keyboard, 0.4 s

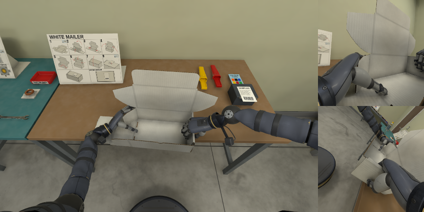R 153 643 315, -11 99 1, -99 -11 8, 9, tips 15 39 121, 20 62 124, 4 64 123, -12 64 121, -27 66 109. L -119 640 419, 88 42 22, -12 64 -76, 96, tips 31 13 122, 22 -108 123, 4 -106 125, -12 -107 122, -28 -105 102. Base. Head 0 52. Camera 1483, 0 79 62, 100 0 0

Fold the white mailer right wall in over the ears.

R> d1 l1 x9 thumb 1 3 0 index 0 -4 -1 middle 0 -1 0 ring 0 -1 0 little -1 -4 0 L> x1
